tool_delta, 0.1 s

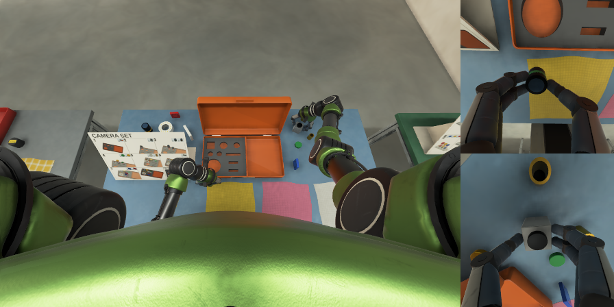R 401 888 519, 0 100 0, 89 0 -45, 43, tips 0 -30 145, 12 30 147, -12 30 147. L -100 826 174, 0 100 0, 100 0 -7, 26, tips 0 22 145, 12 -21 146, -12 -20 146. Base. Head 0 69. Camera 939, 0 93 36, 100 0 0

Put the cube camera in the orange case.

R500500500500500500483t500509498i500492499m500493499 L500500500500500500485t500488496i500511497m500509497 B500500500 E500499
